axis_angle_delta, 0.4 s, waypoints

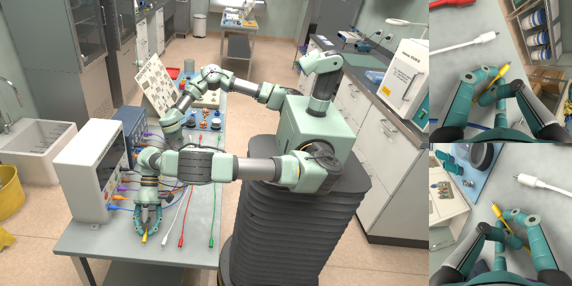R 563 -290 866, 3 -69 -72, -3 72 -69, 21, tips 0 28 103, 12 6 146, -13 6 146. L 558 285 867, -5 69 -72, -5 72 69, 22, tips 0 -28 103, 13 -6 146, -13 -6 146. Base. Camera 357 798 1614, 0 -82 -58, -100 -6 7

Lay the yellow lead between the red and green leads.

right position: 0.0 -0.1 -0.2; rotation: -0.19 0.94 -0.29 0.2; gripper: 3.4; thumb: 0.0 0.0 0.0; index: 0.5 1.1 0.4; middle: -0.4 1.2 0.3
left position: 0.0 0.0 -0.2; rotation: 0.00 0.22 0.98 0.5; gripper: 1.8; thumb: 0.0 0.0 0.0; index: -0.8 -0.1 -0.1; middle: 0.9 0.2 -0.2
base: 0.0 0.1 0.0
